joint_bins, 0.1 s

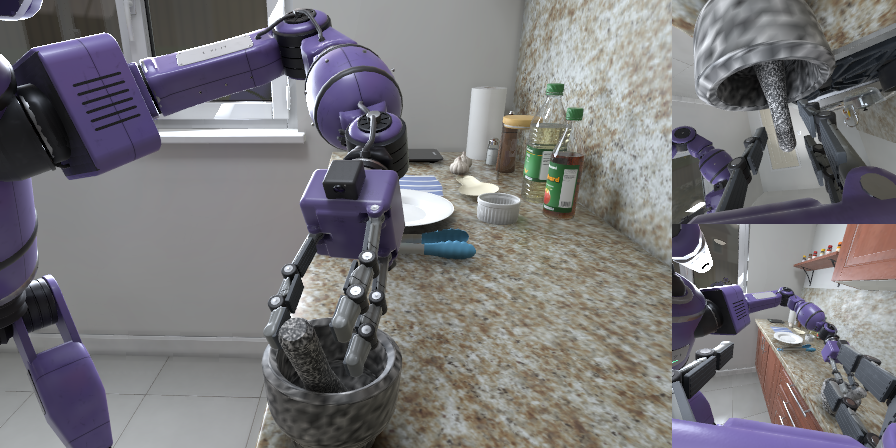R joints 68 39 10 110 -50 89 -31, 454 -50 1212, -36 93 -7, 93 36 -5, 128. L joints -49 120 65 103 -1 28 88, 628 190 1050, 45 -78 -43, 88 48 6, 52. Torso joints 387. Camera 891 -23 1268, -70 63 -35, 67 74 -1

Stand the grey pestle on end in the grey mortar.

128 128 128 128 128 128 128 255 137 119 126 129 116 136 141 168 128
